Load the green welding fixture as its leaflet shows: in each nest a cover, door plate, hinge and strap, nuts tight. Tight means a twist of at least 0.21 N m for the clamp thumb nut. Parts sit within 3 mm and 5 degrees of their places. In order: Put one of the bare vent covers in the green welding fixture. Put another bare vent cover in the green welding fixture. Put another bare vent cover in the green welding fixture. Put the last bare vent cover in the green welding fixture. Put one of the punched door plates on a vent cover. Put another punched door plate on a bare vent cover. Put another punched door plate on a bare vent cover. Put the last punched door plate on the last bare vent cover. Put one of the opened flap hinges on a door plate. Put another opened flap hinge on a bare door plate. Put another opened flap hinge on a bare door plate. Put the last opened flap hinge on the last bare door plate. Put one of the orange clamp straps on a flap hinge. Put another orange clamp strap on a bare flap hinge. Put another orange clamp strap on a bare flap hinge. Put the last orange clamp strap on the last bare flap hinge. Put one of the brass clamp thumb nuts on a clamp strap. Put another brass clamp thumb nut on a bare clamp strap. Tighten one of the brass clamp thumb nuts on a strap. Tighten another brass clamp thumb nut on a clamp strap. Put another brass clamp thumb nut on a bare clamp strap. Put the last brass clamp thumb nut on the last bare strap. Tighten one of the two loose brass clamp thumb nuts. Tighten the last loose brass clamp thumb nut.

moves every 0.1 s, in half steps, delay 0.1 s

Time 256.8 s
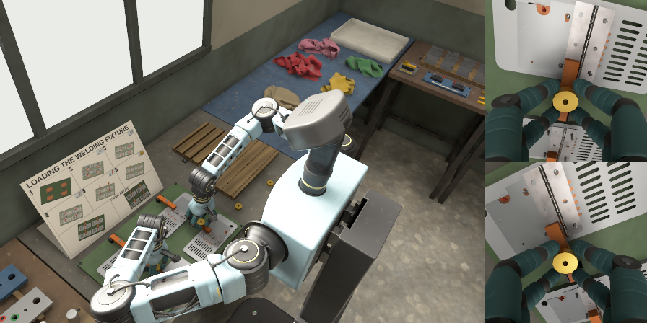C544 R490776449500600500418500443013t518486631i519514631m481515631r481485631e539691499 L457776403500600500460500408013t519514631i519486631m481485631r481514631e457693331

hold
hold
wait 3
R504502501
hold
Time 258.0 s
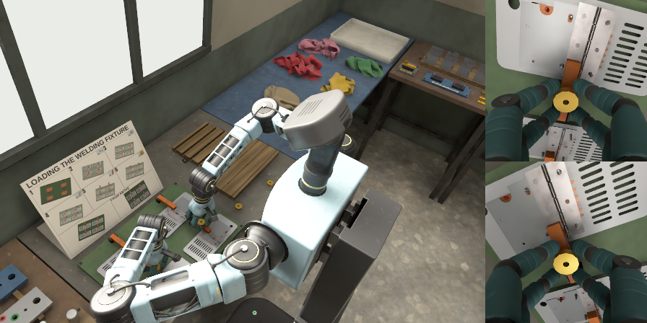C544 R490776449500600500418500442011t518487631i519514631m481514631r481486631e539691499 L458776403500600500461500408010t519513631i519487631m481486631r481513631e457693331

Rt500506500i500495500m500495500r500506500 Lt500495500i500506500m500505500r500494500
Rt500506500i500495500m500495500r500506500 Lt500495500i500506500m500505500r500494500
Ri500494500m500499500r500501500 Lt500495500i500501500m500505500r500499500
Rt500502499i500498499m500498499r500503499 L502500498t500495500i500501499m500505500
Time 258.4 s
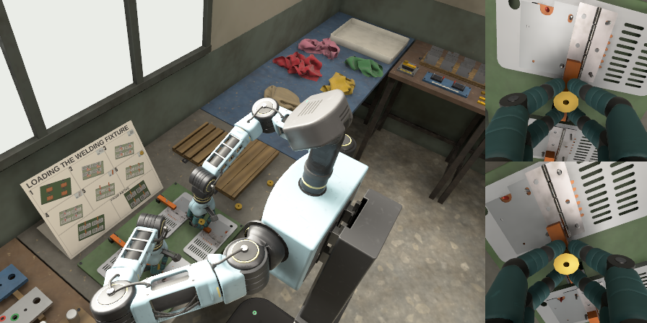C544 R490776449500600500418500442000t519493632i519509632m481510632r481491632e539691499 L458776403500600500461500408000t519508631i519491632m481491632r481509632e457693331

Rt500506497i500492497m500492497r500509496 Lt500498498i500506497m500504498r500494497
Rt500509496i500488495m500486495r500515494 Lt500495497i500512495m500509495r500489495
Rt500510495i500485493m500484493r500516492 Lt500493496i500516493m500513493r500485493
Rm500487494
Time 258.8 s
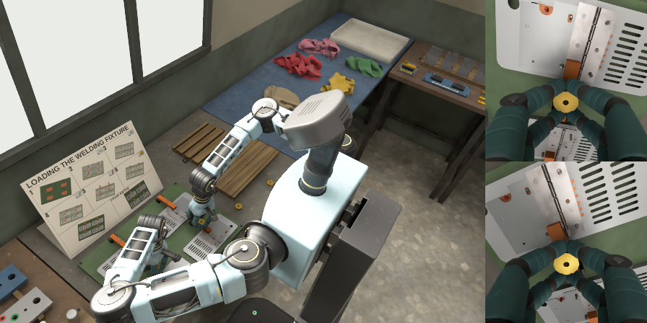C544 R490776449500600500418500442000t519495631i519507631m481506631r481495631e539691499 L458776403500600500461500408000t519506631i519493631m481493631r481507631e457693331

R502498498500526500500r500511495 L502498500500526500500
R502498498500572500500r500510495 L502498500500574500500e497492508
R502498498500618500500 L502498500500618500500
R502498498500646500500 L502498500500648502500
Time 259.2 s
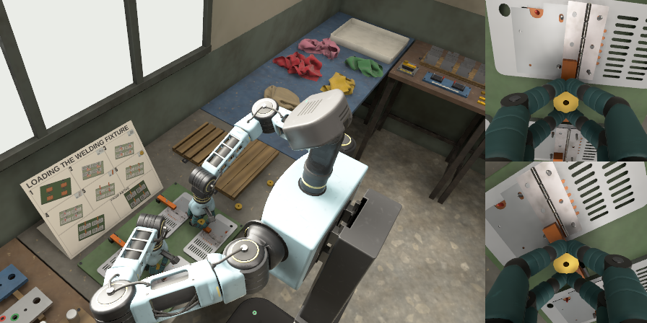C544 R490776449500600500409500458000t519495631i519507631m481504630r481497630e539691499 L458776403500600500445500417000t519506630i519493631m481493630r481507631e457693331

R502498498500660500500 L502500498500660502500e494486509
R502498498500666500500 L502498498500666502500
R502498498502668502500 L502498498500666500500
R502498498502668500500e504512501 L502498498500668500500
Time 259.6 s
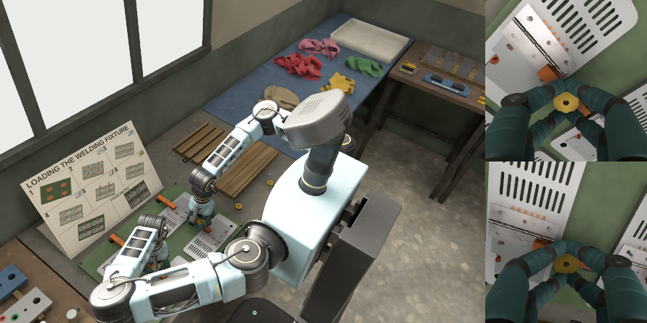C544 R490776449500600500408501539000t519495631i519507631m481504630r481497630e540693500 L458776403499600500401500485000t519506630i519493631m481493630r481507631e456691332

R502498498502666500500 L502500498500668500500
R502498498500666500500 L502498498500668500500
R502498498500668500500 L502498498500668500500e495484507
R502498500500668500500 L502498500500668500500
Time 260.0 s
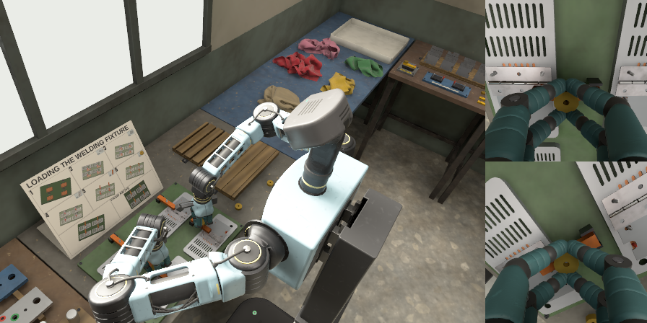C544 R490776449500600500471500596000t519495631i519507631m481504630r481498630e541696500 L458776403500600500425500567000t519506630i519493631m481494630r481507631e456690333

R502498500502668500500 L502498500500668502500
R502498500502668500500 L502498500500666500500
R502498500502668500500 L502498500500666500500e497488508
R502498500500668500500 L502498500500666500500
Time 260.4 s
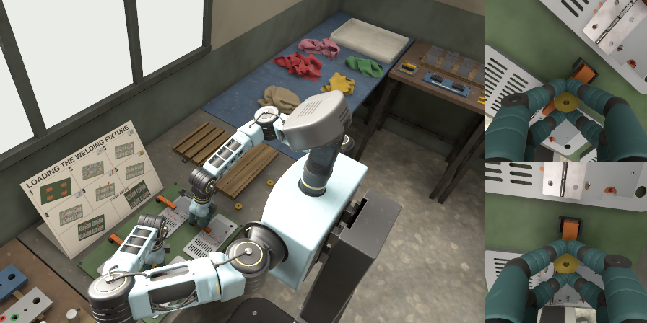C544 R490776449500600500556500583000t519495631i519507631m481504630r481498630e542699500 L458776403500600500504500600000t519506630i519493631m481494630r481507631e455688334

R502498500500668500500 L502498500500668500500
R502498500500666500500 L502500498500668500500e497488506
R502498500500666500500 L502498498500668500500
R502498500500668500500 L502498498500668500500
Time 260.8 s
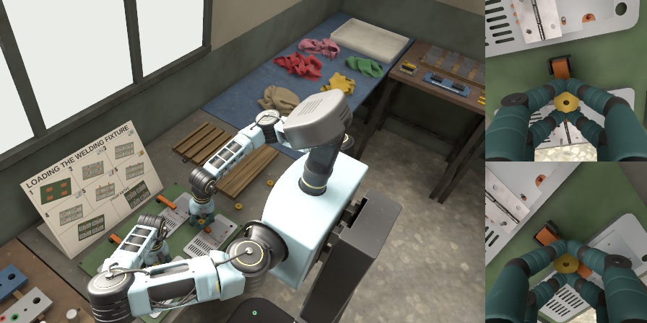C544 R490776449500600500599500510000t519495631i519507631m481504630r481498630e544703500 L458776403500600500579500561000t519506630i519493631m481494630r481507631e455686335

R504498501500668500500 L502498500500668500500e496488510
R504498501500668500500 L502498500500668500500
R504498501500668500500 L502498500500668500500e496484513
R504498499500668500500 L504498499500666500500
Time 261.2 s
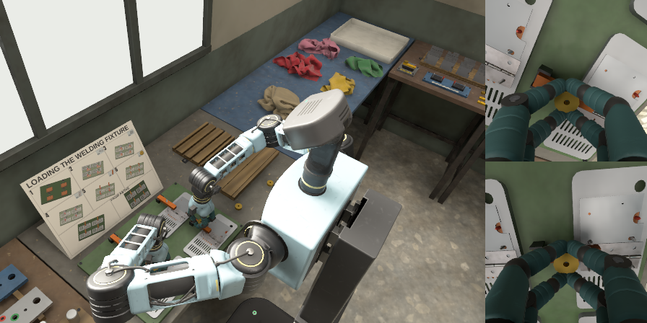C544 R490776449500600500571500430000t519495631i519507631m481504630r481498630e546707500 L457776403500600500597500477000t519506630i519493631m481494630r481507631e455684336

R504498501500668500500 L504498499500666500500t499493497r500487494
R504498499500666500500 L504498499500666500500
R504498499500640500500 L502498498500642500500
R504498499500594500500 L502498498500596500500
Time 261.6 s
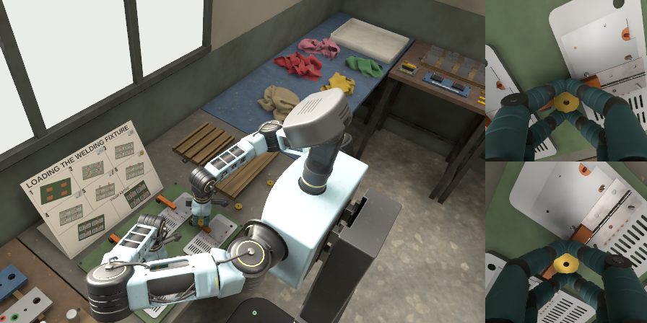C544 R490776449500600500491500400000t519495631i519507631m481504630r481498630e548712498 L458776403500600500545500411000t519505630i519493631m481494630r481506631e454682336

hold
hold
hold
hold
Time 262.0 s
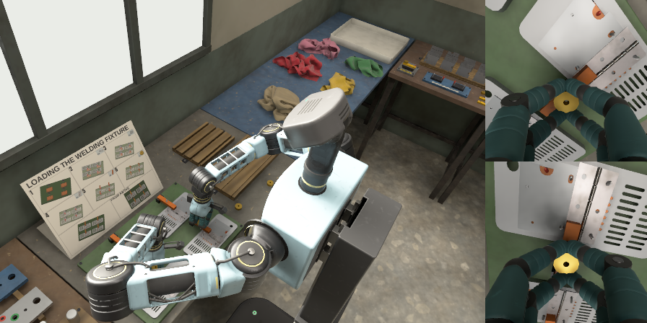C544 R490776449500600500462500408000t519495631i519507631m481504630r481498630e549714498 L458776403500600500516500401000t519505630i519493631m481494630r481506631e454682337

hold
R504498499500496500500t499507497i500489494m500492496r500508496e500500502 L502498498500496502500t499495497i500512494m500509496r500489495e499494508
R504498499500490500500t499501499i500496497m500499499r500500499e493492503 L502498498500490502500t499500499i500505497m500502498r500496498
R504498499500476500500t499493500i500504499m500508501r500491501 L502498498500478502500t499506500i500496499m500495500r500505500
R502498498500460500500t499491500i500507500m500510501r500489501 L502498498500460500500t500508501i500493500m500492501r500508500
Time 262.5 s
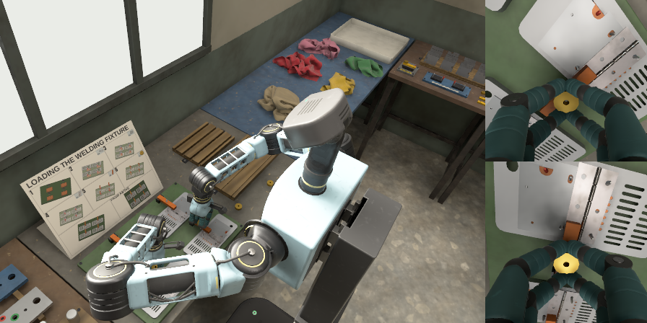C544 R490777449500600500462500407000t519495631i519507631m481504630r481497630e549714498 L458776403500600500517500401000t519506630i519493631m481493630r481506631e454681337

R502496498500424500500t500491500i500507500m500510501r500489501 L502498498500424500500t500508501i500493500m500492501r500508500
R502496498500390500500t500493501i500506501m500509501r500490501 L502496500500390500500i500494500
R502496500500362500500t500498501i500502501m500504501r500494501 L502496500500362500500t500502500i500497500m500498500e500508498
R502496500500346500500m500500501r500499500 L502496500500348500500t500499500i500499500r500500501
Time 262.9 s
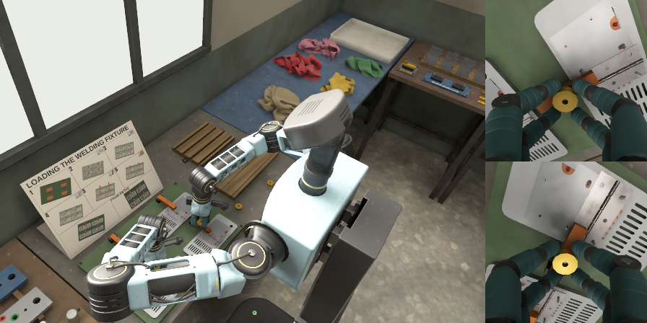C544 R490776449500600500503500400014t519484631i519515631m481515631r481484631e547711499 L458776402500600500555500416013t519515631i519485631m481485631r481514631e454682336

R502496500500340500500t500502500i500499500m500499500r500502500 L502494500500340500500t500499500i500501500
R504496501500338502500 L502496500500338500500r500499500
R504496501500338502500 L504496501500338500500e501508494
R504498501500338500500m500499500 L504498501500338500500
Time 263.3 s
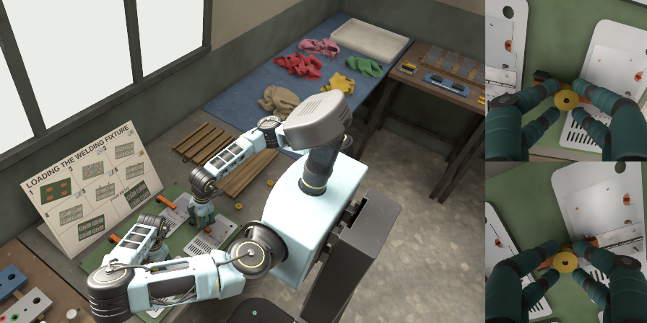C544 R490776449500600500568500427013t519486631i519515631m481515631r481485631e546707499 L457776402500600500596500473012t519514631i519485631m481485631r481514631e455684336

R502498500500338500500 L504498501500338500500
R502498500500338500500e488470500 L502498500500336500500
R502498500500338500500 L502498500500336502500
R502498500500338500500 L502500500500336502500
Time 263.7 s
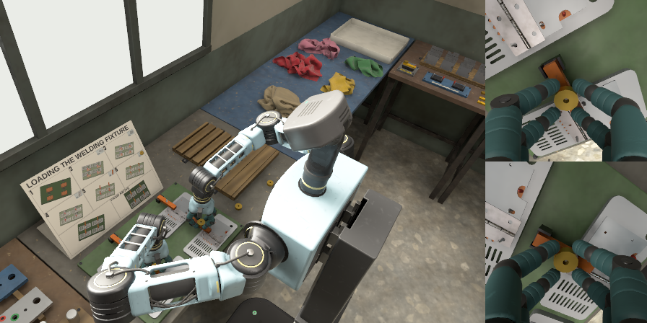C544 R490776449500600500600500504013t519486631i519514631m481514631r481485631e544704500 L458775403500600500583500555012t519514631i519486631m481485631r481514631e455685335

R502500500500336500500 L502500500500338502500
R502500500500336500500 L502500498500338500500e502512498
R502498500500336500500 L502498500500338500500
R504498501500338500500 L502498500502338500500
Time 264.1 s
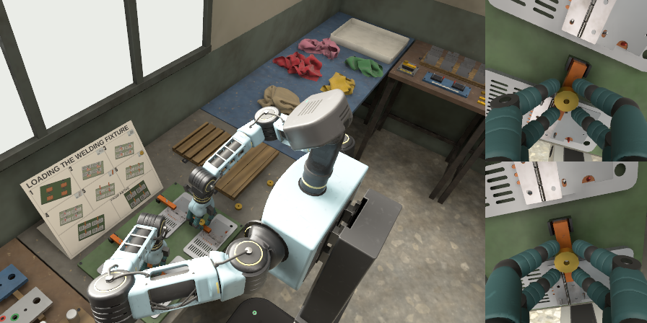C544 R490776449500600500554500584012t519486631i519514631m481514631r481485631e542698500 L457776402500600500502500600012t519514631i519486631m481485631r481514631e455687334

R504498501500338500500 L504498501500338500500
R504500501498338500500 L504498501500338500500e501506496
R502498500498338500500 L504498501500336500500
R502500500498338500500 L502498500500336500500
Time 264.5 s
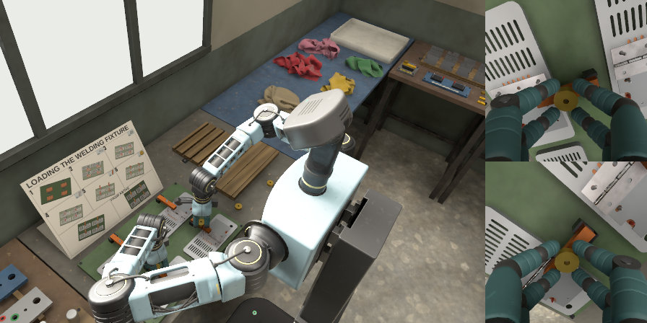C544 R490776449500600501482499598012t519486631i519514631m481514631r481485631e541696500 L458775403500600500433500575012t519514631i519486631m481485631r481514631e456689333

R502498500500338500500 L502500500500336500500
R502500500500338500500 L502500500500338500500
R502500500500336500500 L502502498500338500500e502510500
R502502500500336500500 L502502500500338500500
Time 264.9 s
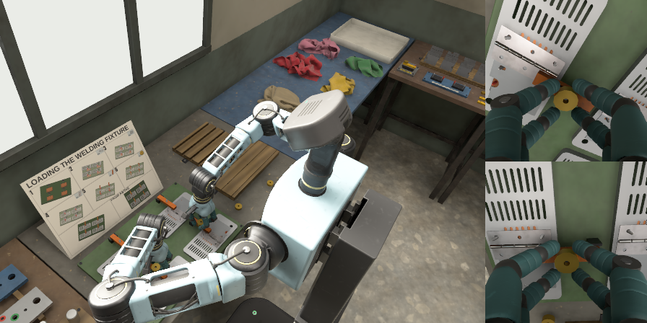C544 R490776449500600500409500542012t519486631i519514631m481514631r481485631e540693500 L458776403500600500401500488012t519514631i519486631m481485631r481514631e456691332

R502502500500336500500 L502502500500338500500
R504504501500346500500 L504502501500344500500
R502502500500386500500 L504502501500384500500
R502500502500432500500
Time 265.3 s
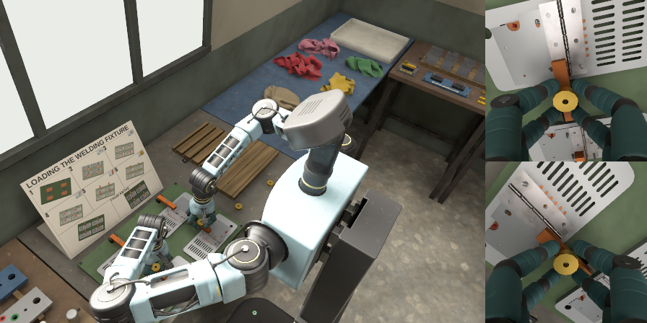C544 R490776449500600500405500469012t519486631i519514631m481514631r481486631e540692499 L458776403500600500435500424012t519514631i519486631m481485631r481514631e457692332

L502500500500470500500
hold
hold
hold
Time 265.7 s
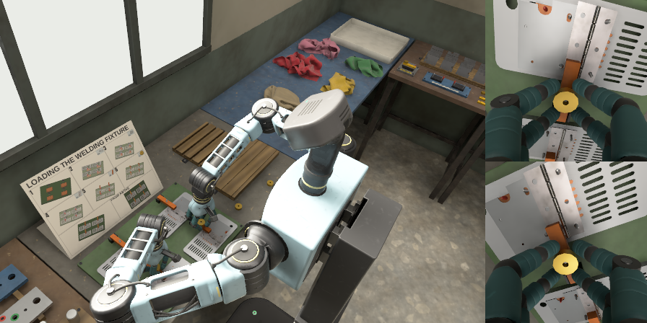C544 R490776449500600500418500442012t519486631i519514631m481514631r481485631e539691499 L458776403500600500461500408012t519514631i519486631m481485631r481514631e457693332

hold
Rt500505500i500495500m500495500r500505500 Lt500496500i500504500m500505500r500496500
hold
Rt500505500i500495500m500495500r500505500 Lt500495500i500504500r500496500
Rt500506500i500495500m500494500r500505500 Lt500495500i500504500m500505500r500495500
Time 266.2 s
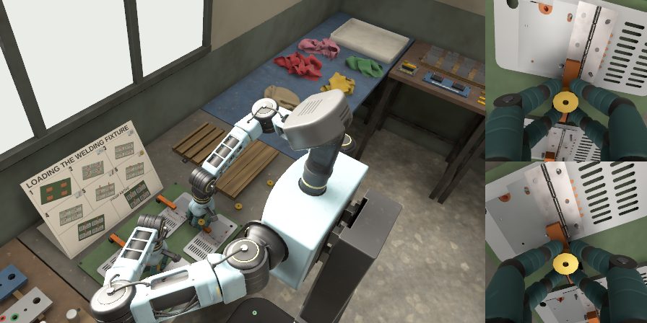C544 R490776449500600500418500442005t519490631i519511631m481510631r481489631e539691499 L458776403500600500461500408006t519511631i519489631m481489631r481511631e457693331

Rt500506500i500494500m500494500r500501500 Lt500495500i500505500m500505500
Rt500503498i500495498m500495498r500504498 Lt500495500i500499500m500505500r500499500
Rt500508496i500488495m500489495r500512495 Lt500498499i500503499m500502499r500497499
Rt500510495i500485492m500485492r500516493 Lt500496497i500508496m500507496r500492496
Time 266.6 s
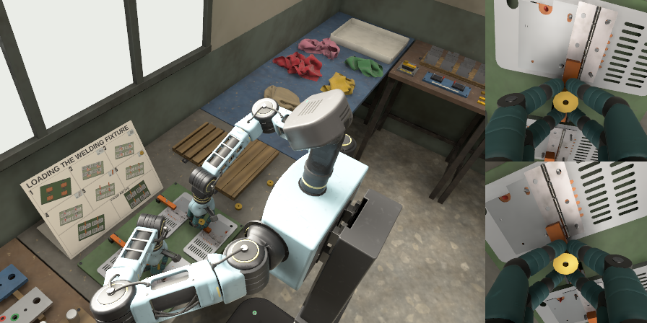C544 R490776449500600500418500442000t519493631i519508632m481507632r481490631e539691499 L458776403500600500461500408001t519507632i519489632m481492632r481509631e457693331

Rm500486493 Lt500493496i500513494m500511494r500488494
Li500513494m500512494r500487494
R504498499500508500500 L502498498500508500500t499493497
R504498499500548500500 L502498498500548500500e497492506
R504498499500596500500 L502498498500596500500i500512495
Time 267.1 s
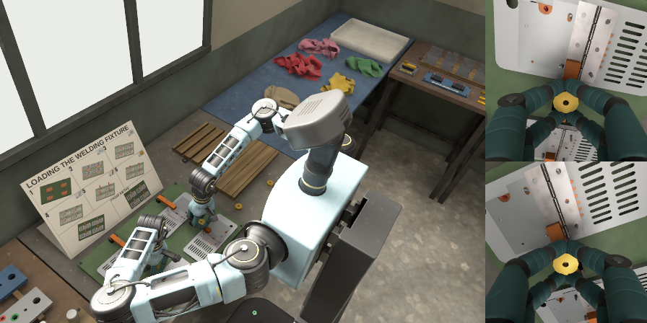C544 R490776449500600500418500443000t519495631i519507631m481505631r481493630e539691499 L458776403500600500460500408000t519505630i519492630m481494630r481506630e457693332

R504498501500636500500t499507497i500488495m500489495r500511496 L504498501500636500500m500511495
R504498499500656500500t499508497i500487494m500488494r500512495e504510503 L504498501500656500500e495484507
R504498499500664500500t499508496 L504498501500662500500
R504498499500666502500m500487493 L502498500500666500500
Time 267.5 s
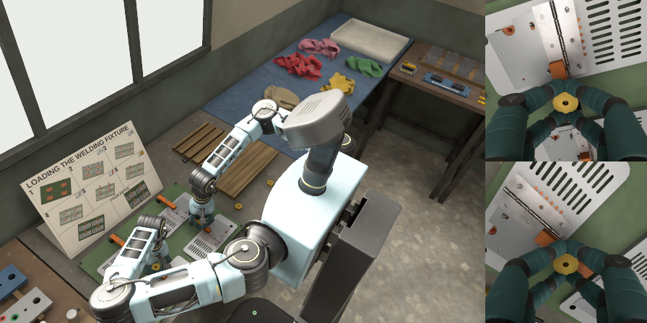C544 R490776449500600500400500496000t519495631i519507631m481506631r481494631e540693499 L457776403500600500417500445000t519504630i519492630m481494630r481506630e456692332

R504498499500666502500r500512494 L502498498500666502500
R504498499500668500500m500487494 L502498498500668502500
R502498498500668500500 L502498498500668502500e496488510
R502498498500668500500 L504498499500668500500
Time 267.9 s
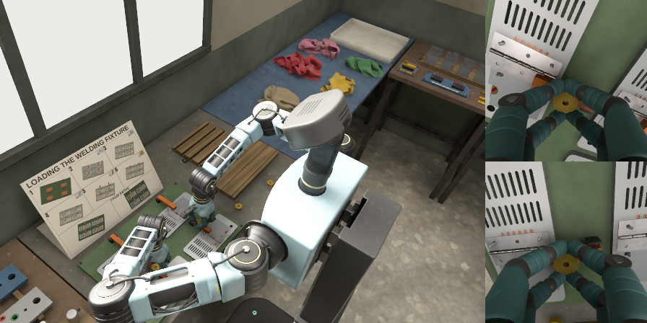C544 R490776449500600500442500581000t519495630i519507631m481506631r481494631e541695500 L457776403500600500408500539000t519504630i519492630m481494630r481506630e456690333

R502498498500668500500r500512494 L502498498500668500500
R502498498500668500500 L502498498500666500500m500511495
R502498498500668500500 L502498498500666500500e495484507
R502498498502666500500 L502498498500666500500
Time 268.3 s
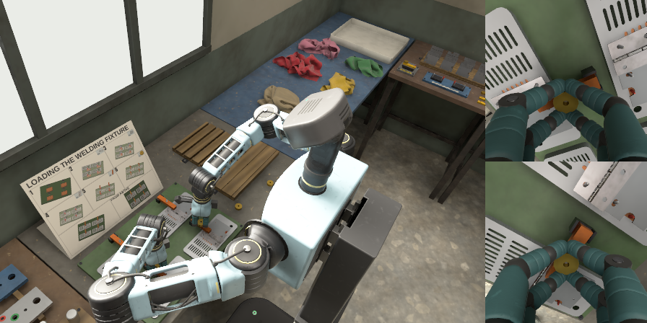C544 R490777449500600500515500599000t519495630i519507631m481506631r481494631e542698500 L458777403500600500461500592000t519505630i519493630m481494630r481506630e456688333

R502498498502666500500 L502498498500668500500
R502498498502666500500 L502498498500668500500
R502498498500668500500e508520499 L502496500500668500500e498486510
R502498498500668500500 L502496500500668500500
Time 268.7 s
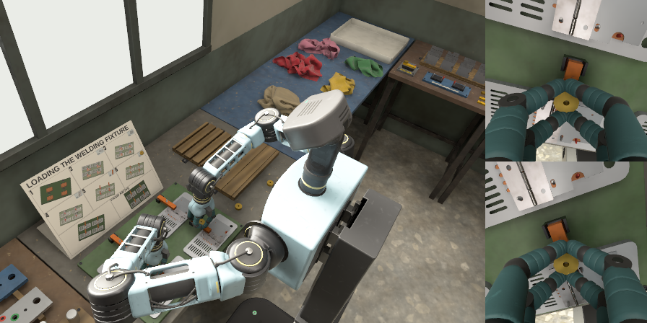C544 R490777449500600500586500552000t519495630i519507631m481506631r481494631e543702500 L458777403500600500546500589000t519505630i519493630m481497629r481504630e455687334

R502498498500668500500 L502496500500668500500
R502498498500668500500 L502498500500668500500e497488508
R502498498502668500500 L502498500500668500500
R502498498500668500500e505518495 L502498500500668500500e496484510
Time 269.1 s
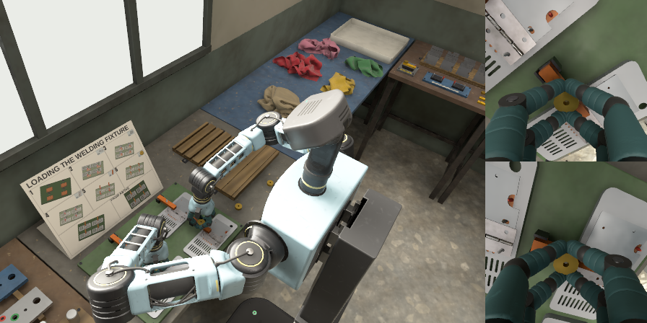C544 R490777449500600500594500467000t519495630i519507631m481506631r481494631e545705500 L458777403500600500598500521000t519505630i519493630m481497629r481504630e455685335

R502498500500668500500e511530494 L502498500500668500500
R502498500500668500500 L502496500500666500500e500498502
R502498500500666500500 L502496498500666500500
R502498500500658500500 L502496498500658500500
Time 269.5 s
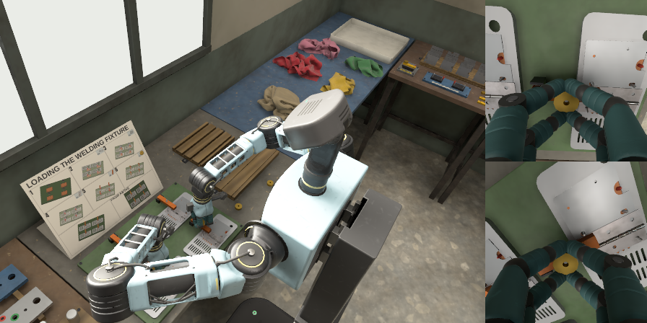C544 R490777449500600500524499403000t519495630i519507631m481506631r481494631e547711499 L458777403500600500571500430000t519505630i519493630m481497629r481504630e454683336

R504498501500618500500 L502498498500618500500
R504498501500572500500 L502498498500572500500
hold
Rt500507497i500488494m500489494r500510495
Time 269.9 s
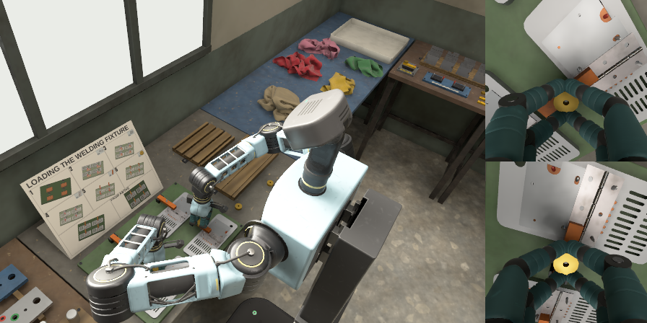C544 R490777449500600499467500406000t519495630i519507631m481506631r481494631e548714498 L458777403500600501521500402000t519504630i519492630m481497629r481504629e454683336

R502498498t500505498i500490496m500491496r500508497
hold
Rt499507497i500489495m500489495r500510495
Rt499506498i500490496m500491496r500509496
R504498501500496500500t499500499i500497498m500498498r500502498 L502496498500496502500t499500499i500505497m500501498r500498498
R504498501500490500500t500489500i500509499m500510500r500490500 L502496498500490502500t499512501i500492500m500488501r500511501
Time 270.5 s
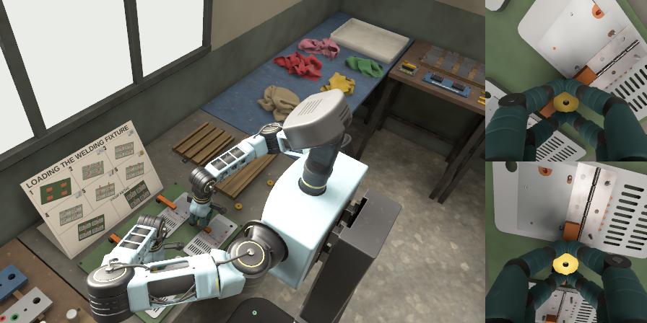C544 R490777449500600500462500408000t519495631i519507631m481506631r481493631e548714498 L458777403500600500516500401000t519504630i519492630m481497629r481504629e454683336

R504498501500478500500t500482500i500517500m500518500r500483500 L502496500500478502500t499517502i500484501m500480502r500520502
R504498499500460500500t500482500i500518500m500519500r500482500 L502496500500462500500t500520502i500482501m500479502r500521502
R502498498500426500500m500514500r500488500 L504498501500430500500i500486500m500485501
R502498500500390500500t500496500i500505500m500506500r500495500 L504498501500396500500t500505500i500494500m500494500r500506500
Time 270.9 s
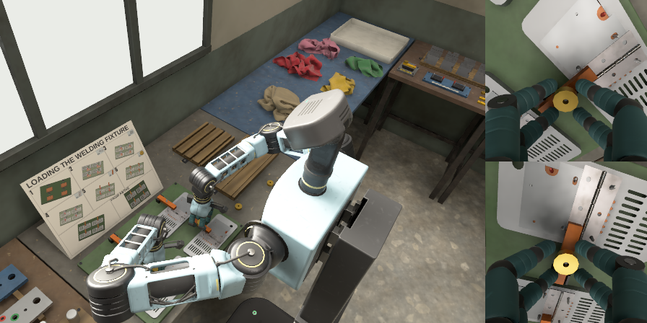C544 R490776449500600500474500403030t519477631i519522631m481522631r481478631e548713498 L458776402500600500528500404029t519523632i519478631m481478631r481522631e455684336

R500496500500364502500m500501500 L502496500500368500500i500499500e501504496
R502494500500348502500 L502494498500352500500
R502494498500342502500 L502494498500346500500
R502496498500338500500 L505496497500344500500
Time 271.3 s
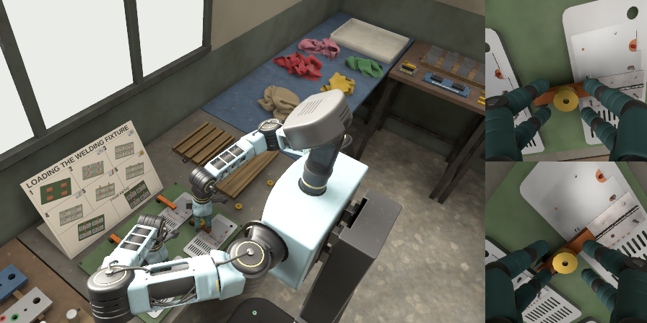C544 R490776449500600500532500405035t519474631i519525631m481525631r481475631e547710499 L457776402500600500575500434035t518526632i519474631m481475631r481525631e455684335

R501498496500338500500 L505498497500342500500
R503498496500338500500 L505498495502342500500e504508488
R505498495500338500500 L507498495500340500500
R507498495500338502500 L509498497500340500500
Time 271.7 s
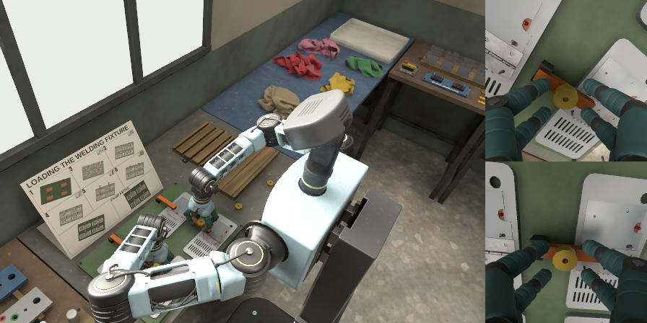C544 R490776448500600500592500462035t519475631i519525631m481525631r481475631e545706499 L458776402500600500599500511034t518526632i519475631m481475631r481525631e455686334

R511498496500338502500 L512498500500340500500
R512498498500338502500e491472503 L512498504500342500500
R514498500500338500500e493468505 L511498506500342500500
R513498504500338500500 L511500508500342500500
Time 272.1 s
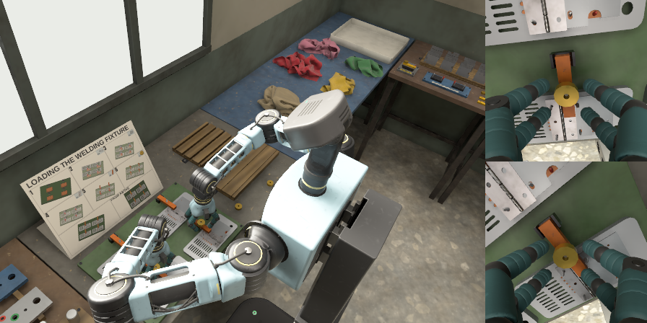C544 R491776448500600500590500545035t519475631i519525631m481525631r481475631e544702500 L459776402500600500558500581034t518526632i519475631m481475631r481525631e456688332

R511498508500338500500 L508500512500340500500
R510500512500338500500 L506500513500340500500e498512514
R510500514500338500500 L504498515500340500500e496506513
R507498517500338500500 L499498516500342500500e496506513
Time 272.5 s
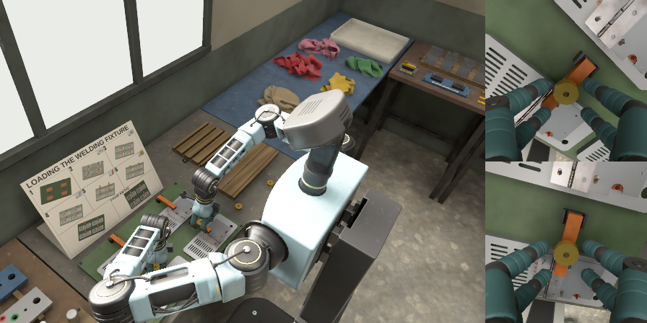C544 R492776448500600500525500597035t519475631i519525631m481525631r481475631e543697501 L460776403500600500479500598034t518526632i519475631m481475631r481525631e456690333

R503498519500338500500 L495498515500342500500
R497498518500338500500 L491498515500342500500
R493500517500338500500 L488500512500342500500
R489500516500338500500 L484500510500340500500
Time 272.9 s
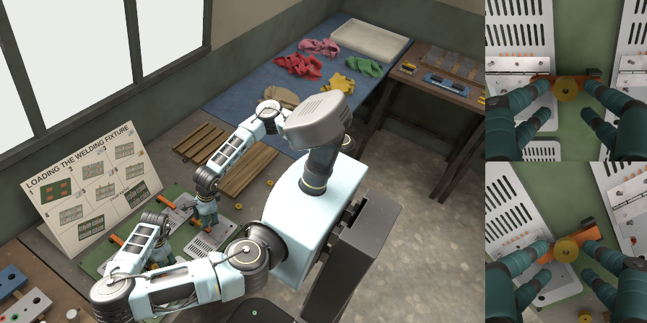C544 R493776451500600500443500582035t519475631i519525631m481525631r481475631e543694502 L459776405500600500413500550034t518526632i519475631m481475631r481525631e455691335

R486500514500338500500 L481500503500340500500
R482502509500338500500 L480502499500340500500e502510500
R479502503500338500500 L481502493500342500500e503506494
R478502498500344500500 L482502489500350500500e503504492
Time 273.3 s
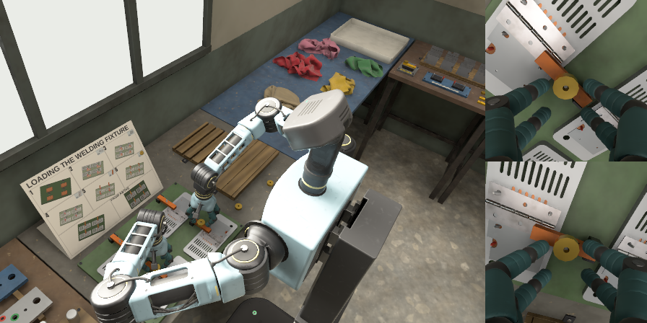C544 R490776453500600500401500512035t519475631i519525631m481525631r481475631e542692502 L456776406500600500405500468034t518526632i519475631m481475631r481525631e456694335

R485502495500384500500 L488500490500388500500
R492500497500430500500 L495500493500432500500
hold
hold
